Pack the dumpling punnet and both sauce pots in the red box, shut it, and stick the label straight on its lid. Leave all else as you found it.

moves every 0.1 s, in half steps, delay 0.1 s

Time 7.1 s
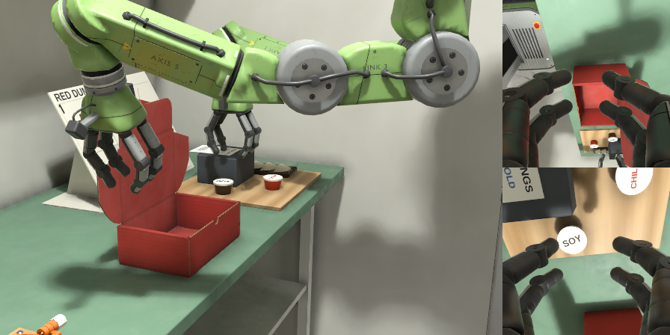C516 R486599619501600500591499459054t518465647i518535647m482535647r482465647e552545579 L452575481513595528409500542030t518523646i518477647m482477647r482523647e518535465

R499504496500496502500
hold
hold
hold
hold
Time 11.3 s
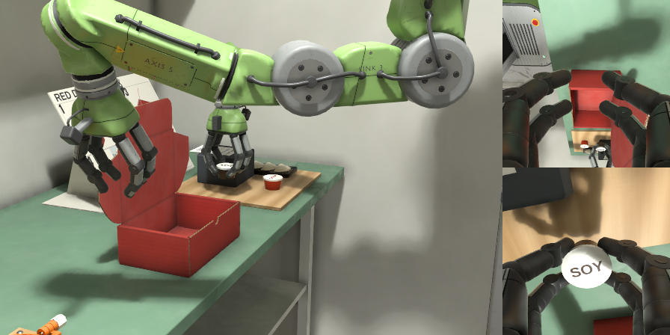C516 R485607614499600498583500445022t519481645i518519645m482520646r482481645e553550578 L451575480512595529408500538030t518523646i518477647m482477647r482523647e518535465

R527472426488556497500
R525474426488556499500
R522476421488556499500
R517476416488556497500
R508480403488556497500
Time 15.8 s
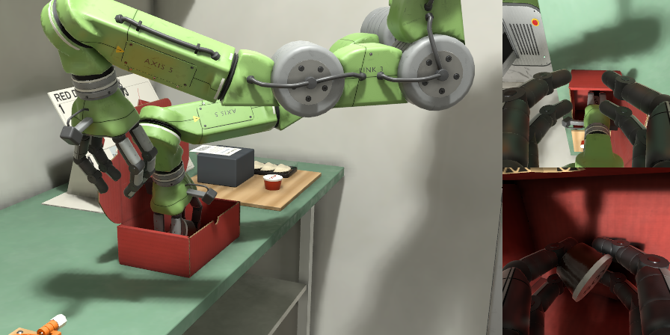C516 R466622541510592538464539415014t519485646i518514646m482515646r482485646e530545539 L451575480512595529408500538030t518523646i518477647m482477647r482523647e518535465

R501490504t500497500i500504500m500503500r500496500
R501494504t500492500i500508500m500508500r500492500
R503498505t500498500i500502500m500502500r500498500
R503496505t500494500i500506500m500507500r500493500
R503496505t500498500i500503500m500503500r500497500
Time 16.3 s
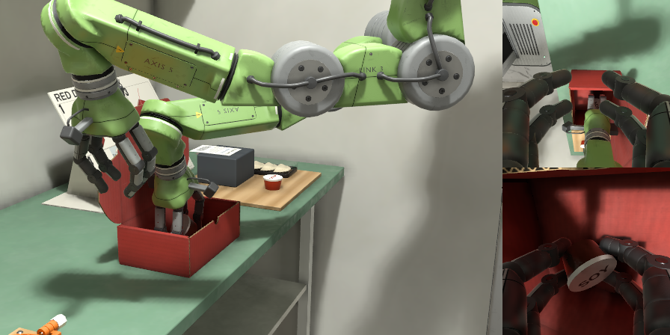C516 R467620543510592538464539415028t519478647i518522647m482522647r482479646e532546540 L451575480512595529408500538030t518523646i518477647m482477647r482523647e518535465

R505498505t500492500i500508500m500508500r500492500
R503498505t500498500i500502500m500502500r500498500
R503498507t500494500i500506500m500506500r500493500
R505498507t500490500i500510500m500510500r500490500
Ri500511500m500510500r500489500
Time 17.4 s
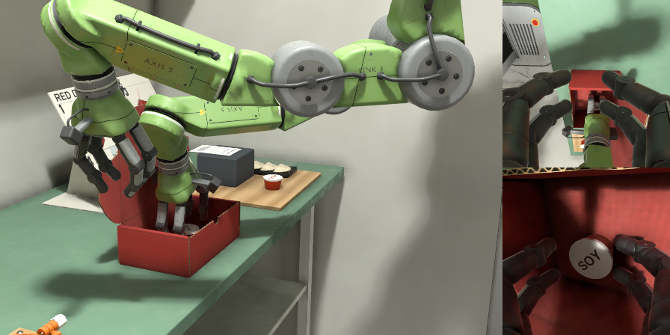C516 R468618546510592537464538415057t519464647i518537647m482536647r482463646e535549543 L451575480512595529408500538030t518523646i518477647m482477647r482523647e518535465

R502510500464500512500t500501500i500499500m500499500r500501500
R502510500462502514500
R504510501466502513500
R502506500473500510500t500503500i500497500m500496500r500503500
R500504498484500507500t500509500i500490500m500490500r500509500
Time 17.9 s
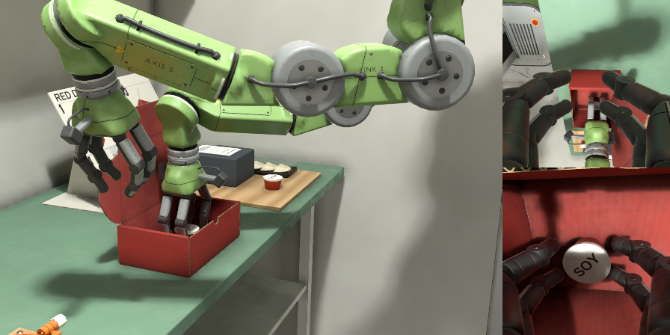C516 R468620546500599510461510408052t519466647i518534647m482533647r482466646e543556550 L451575480512595529408500538030t518523646i518477647m482477647r482523647e518535465

Rt500512500i500488500m500488500r500512500
R500504498500500500500t500512500i500488500m500488500r500511500
Ri500489500m500495500r500511500
R500502498t500503500i500495500r500504500
Rt500503499i500497499m500495499
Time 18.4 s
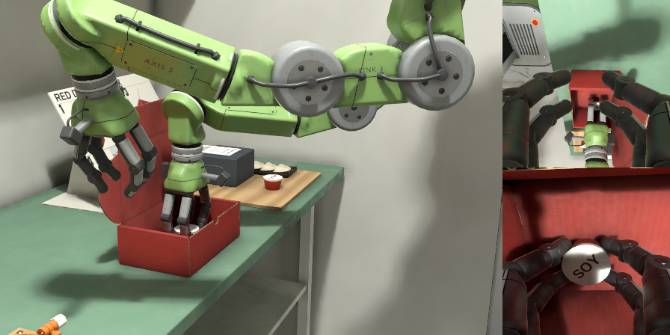C516 R468621545497600503461502408027t519478647i518521647m482522647r482478647e545558552 L451575479512595529408500538030t518523646i518477647m482477647r482523647e517535465

Rt500508497i500491496m500488496r500508497
Rt500512496i500484494m500482494r500514495
Rt500513495i500483493m500482493r500516494
hold
Ri500484494
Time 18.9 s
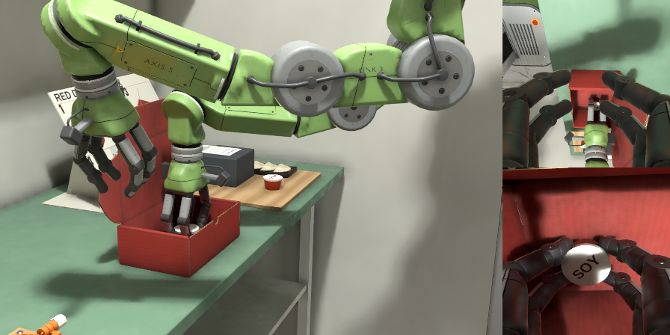C516 R468621545498600503461502408023t519480646i518520646m482520646r482480646e545558552 L451575480512595529408500538030t518523646i518477647m482477647r482523647e518535465

Rt499511496
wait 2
R494490488500500502500
R487482476497500503500
R479484466490500506500
R474492459484500509500
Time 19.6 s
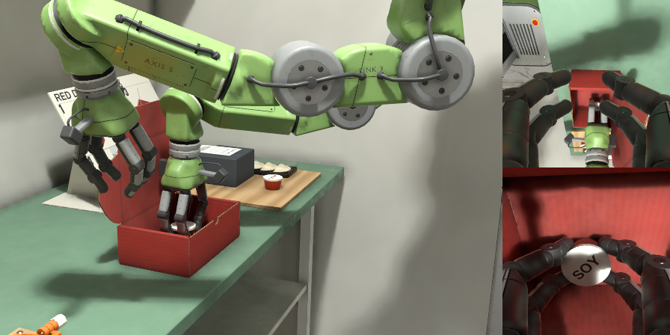C516 R466619543496600502461500408023t519481646i518519646m482520646r482480646e545557551 L451575480512595529408500538030t518523646i518477647m482477647r482523647e518535465

R473496457481500512500
R471498456480500514500
R474502459483500512500
R477506464485500511500
R484514472490500508500
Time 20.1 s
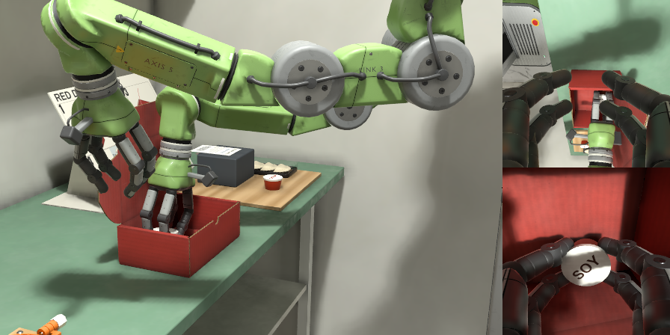C516 R458618532486598486462482409023t519481646i518519646m482520646r482480646e543557551 L451575480512595529408500538030t518523646i518477647m482477647r482523647e518535465

R486516480
R494512488
hold
hold
R500502498
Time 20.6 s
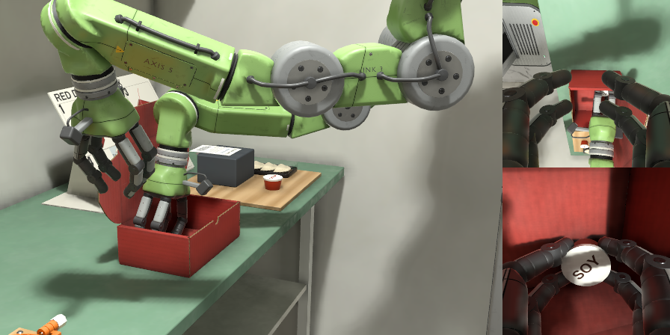C516 R456620529484597483463478410023t519481646i518519646m482520646r482480646e542557550 L451575480512595529408500538030t518523646i518477647m482477647r482523647e518535465

Rt500508497i500488496m500487496r500512496
Rt500503499i500496499m500496499r500504499
Rt500499500i500501500m500501500r500499500
Rt500499500i500501500m500501500r500499500
Rt500498500i500501500m500501500r500498500
Rt500498500i500502500m500502500r500498500
Rt500494500i500506500m500506500r500494500
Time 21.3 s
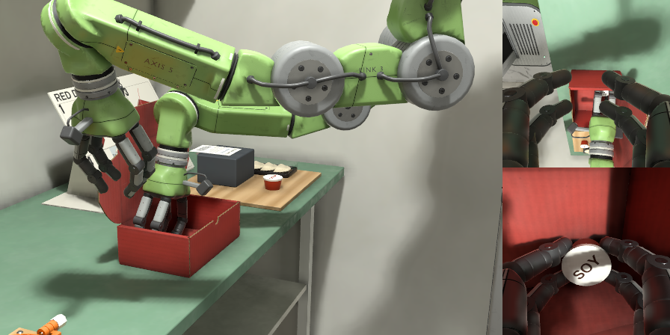C516 R456620529484597483463478410027t519479646i518522646m482522647r482478646e542557550 L451575480512595529408500538030t518523646i518477647m482477647r482523647e518535465

Rt499490500i500511500m500511499r500490500
Ri500509500m500508500r500492500
Ri500505500
Rt500499500
hold
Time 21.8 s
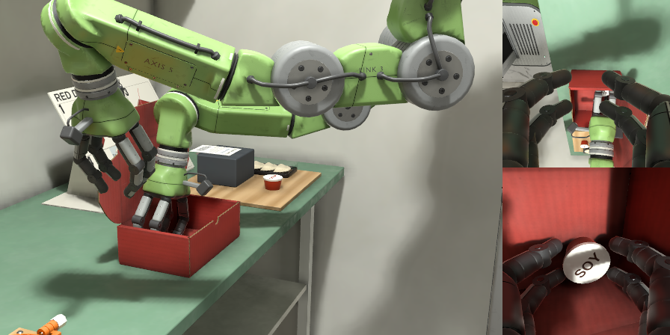C516 R456620529484597483463478410047t518468646i518532647m482532647r482468646e542557550 L451575480512595529408500538030t518523646i518477647m482477647r482523647e518535465

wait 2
R502480500
R506456501
R516440504
R527436506t500497500i500503500m500503500r500497500
R545428521
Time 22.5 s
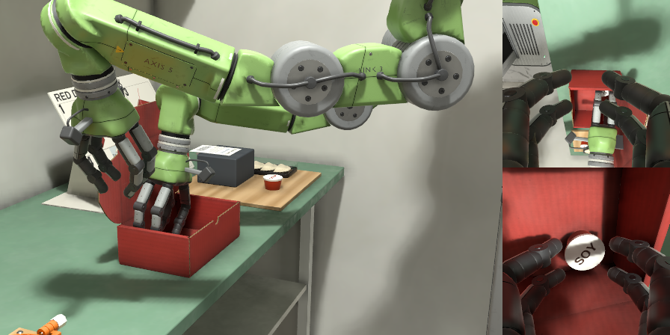C516 R458611530483597483463477410047t518468646i518532647m482532647r482468646e545557551 L451575480512595529408500538030t518523646i518477647m482477647r482523647e518535465

R559428538502500498500t500497500i500503500
R564452568503500497500
R561480592503500495500
R558496606506500493500
R555502609506500493500
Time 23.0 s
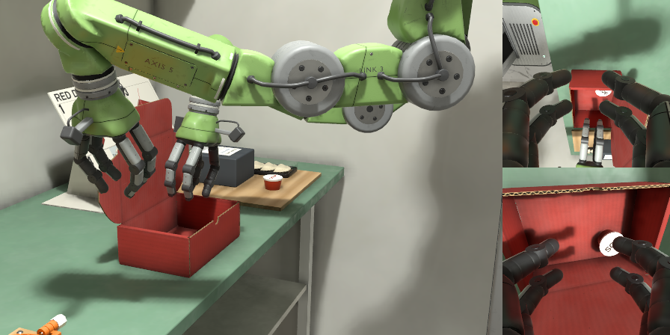C516 R471598544484597484462479410053t518465646i518535647m482534647r482465646e555559556 L451575479512595529408500538030t518523646i518477647m482477647r482523647e517535465

R555504609506500493500
R555502609506500493500
R555502607506500493500
R555504609508500494500
R554506611508500494500
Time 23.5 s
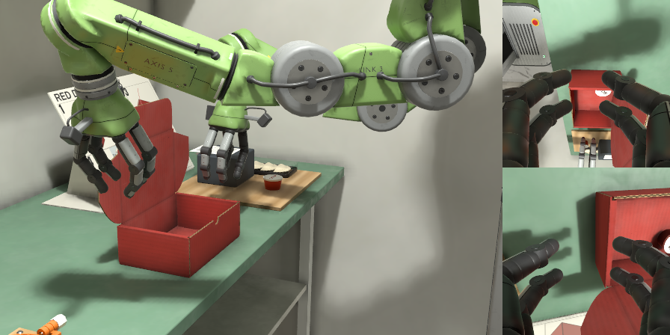C516 R486598573488598487462483409053t518465646i518535647m482534647r482465646e565560564 L451575480512595529408500538030t518523646i518477647m482477647r482523647e517535465

R553506611508498494500
R553508611508498492500
R551508610510500492500
R550508612510500492500
R551508610510500492500
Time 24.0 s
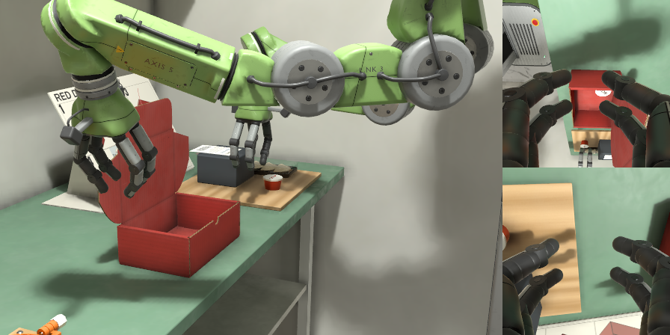C516 R499599603493599493462491408053t518465646i518535647m482534647r482465646e569558570 L451575480512595529408500538030t518523646i518477647m482477647r482523647e517535465

R548506603510500492500
R542506594508500492500
R533504571508500494500
R524504547
R514502522
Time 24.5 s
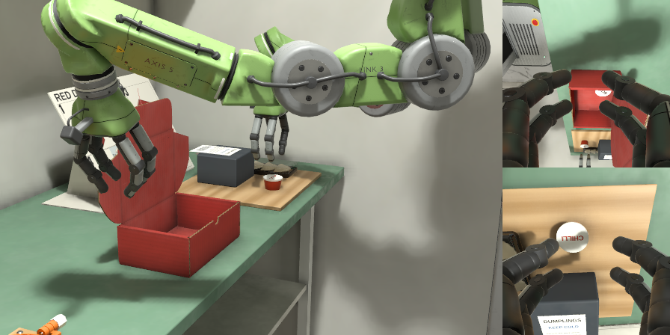C516 R511601628499600499461498408053t518465646i518535647m482534647r482465646e568556577 L451575480512595529408500538030t518523646i518477647m482477647r482523647e517535465

R505500505502500498500
hold
hold
R501524496e498500508
R501552494e501510504
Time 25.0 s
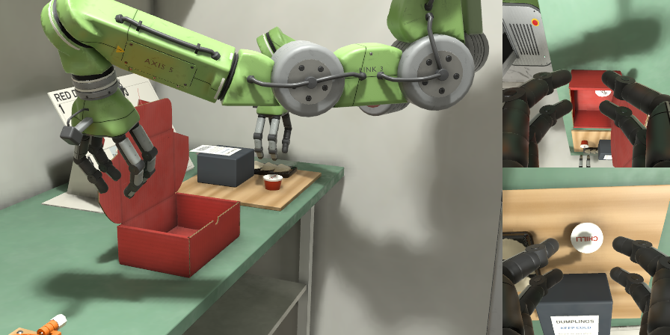C516 R512601632500600500461500408053t518465646i518535647m482534647r482465646e568555578 L451575479512595529408500538030t518523646i518477647m482477647r482523647e517535465

R503570495
R503570495
R501558496
R501544496
R503524497
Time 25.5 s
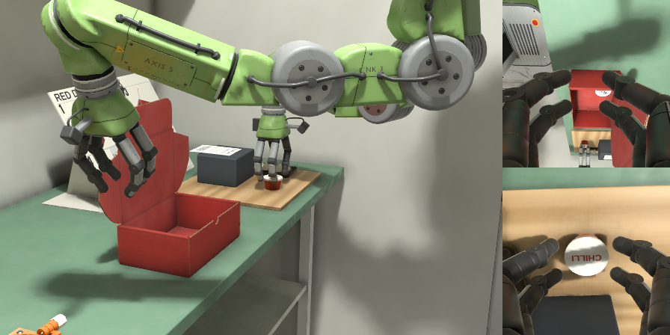C516 R512617631500600500461500408053t518465646i518535647m482534647r482465646e569560577 L451575480512595529408500538030t518523646i518477647m482477647r482523647e517535465

hold
hold
hold
hold
hold
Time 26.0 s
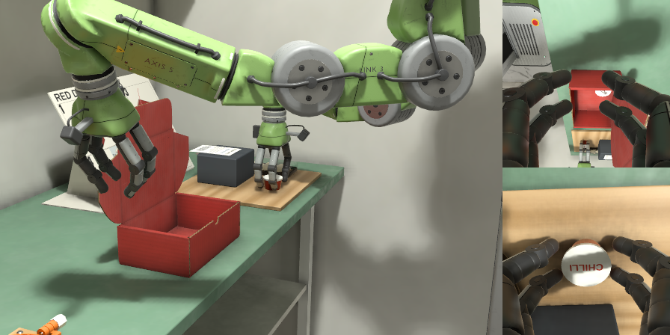C516 R512620631500600500461500408053t518465646i518535647m482534647r482465646e570561577 L451575480512595529408500538030t518523646i518477647m482477647r482523647e517535465

Rt500505500i500494500m500494500r500505500
Rt500511500i500489500m500489500r500511500
Rt500512500i500488500m500488500r500512500
R501500496t500512500i500488500m500487500r500512500
Rt500507500i500490500m500494500r500511500
Rt500502500i500495500m500494500r500504500
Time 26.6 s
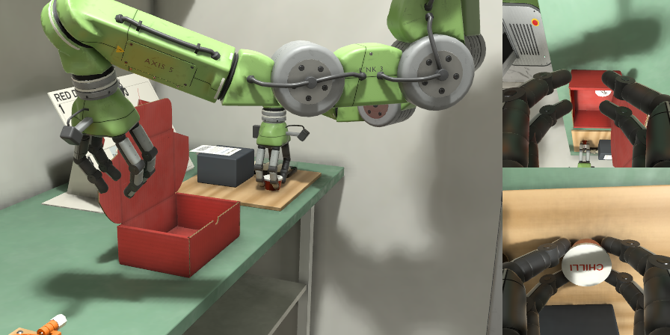C516 R512620631500600500461500408028t518478647i518522647m482522647r482478646e570561577 L451575480512595529408500538030t518523646i518477647m482477647r482523647e517535465

Rt500502499i500497499m500496498
Rt500507497i500491496m500489496r500507497
Rt500512496i500485494m500484494r500514495
Rt500513496i500483494m500482494r500517494
Rm500483494
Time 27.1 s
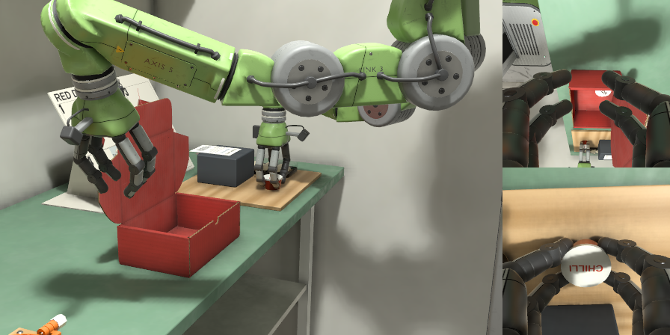C516 R512620631500600500461500408023t519480646i518519646m482519646r482480646e570561577 L451575480512595529408500538030t518523646i518477647m482477647r482523647e517535465

hold
hold
R499472494
R497446485
R484436453498500502500
R471442420493500503500
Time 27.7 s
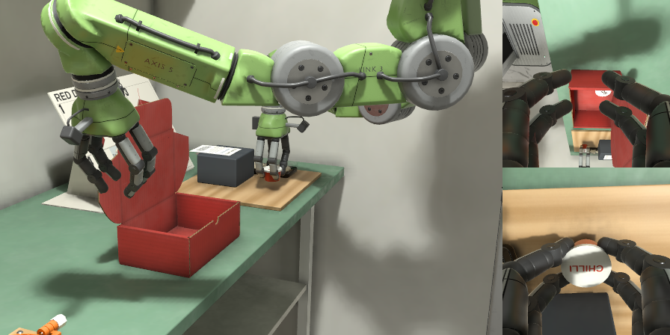C516 R512613629500600500461500408022t519481646i518519646m482519646r482481646e570560577 L451575480512595529408500538030t518523646i518477647m482477647r482523647e517535465

R458452396491500502500
R453462384489500502500
R450466380489500504500
R450468378489500504500
R452472378491500504500
